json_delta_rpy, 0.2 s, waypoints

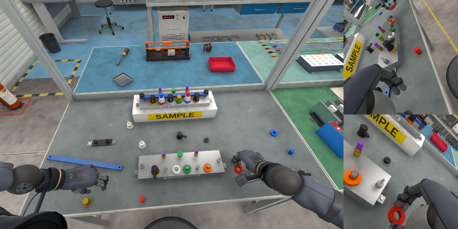R 388 -225 69, 0 0 -100, 97 24 0, 27, tips 15 25 124, 24 67 126, 6 67 125, -10 43 56, -22 42 51. L 238 307 74, 1 -1 -100, -48 88 -1, 36, tips 15 -22 124, 24 -72 125, 7 -72 125, -10 -40 66, -21 -39 59. Base. Camera 125 11 694, 62 8 -78, 14 -99 0

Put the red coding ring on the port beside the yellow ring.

{"right": {"position": {"x": -1.5, "y": 11.9, "z": 0.9}, "rotation": {"roll": 0.0, "pitch": 0.0, "yaw": 1.5}, "grip": 0.12, "thumb": {"thumb_x": 1.9, "thumb_y": 18.4, "thumb_z": -4.8}, "index": {"index_x": -2.3, "index_y": -10.1, "index_z": -2.9}, "middle": {"middle_x": -0.2, "middle_y": -7.9, "middle_z": -2.8}, "ring": {"ring_x": -0.3, "ring_y": 0.3, "ring_z": -0.3}, "little": {"little_x": 0.4, "little_y": 0.0, "little_z": 0.0}}, "left": {"position": {"x": -7.9, "y": 7.0, "z": -2.1}, "rotation": {"roll": 0.0, "pitch": 0.0, "yaw": -2.0}, "grip": 0.38, "thumb": {"thumb_x": 0.1, "thumb_y": -0.1, "thumb_z": 0.0}, "index": {"index_x": -0.2, "index_y": -0.7, "index_z": 0.3}, "middle": {"middle_x": 0.3, "middle_y": -0.8, "middle_z": -0.6}, "ring": {"ring_x": -0.1, "ring_y": 0.1, "ring_z": 0.0}, "little": {"little_x": -0.3, "little_y": 0.0, "little_z": -0.6}}}
